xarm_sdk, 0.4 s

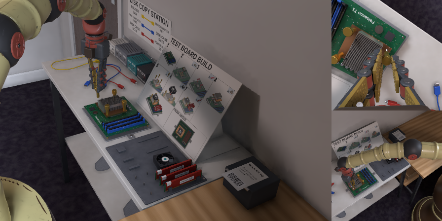R 592 592 104, -1 -1 -100, -50 87 0, 16. Camera 43 -562 830, 51 67 -55, 81 -58 4
arm.set_servo_cartesian([592.2, 592.0, 104.1, -179.7, -0.8, -150.2])
arm.set_gripper_position(102)

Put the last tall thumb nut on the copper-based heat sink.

arm.set_servo_cartesian([591.7, 592.3, 91.4, -180.1, -0.1, -149.5])
arm.set_gripper_position(0)
